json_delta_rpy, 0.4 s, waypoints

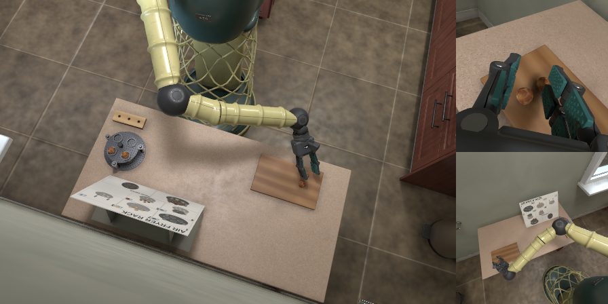R 610 515 80, 68 43 -59, 53 -85 0, 42. Camera 1051 211 1442, -32 -3 -95, -18 98 3

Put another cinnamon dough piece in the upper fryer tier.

{"arm": {"position": {"x": -1.4, "y": -2.1, "z": -28.9}}}
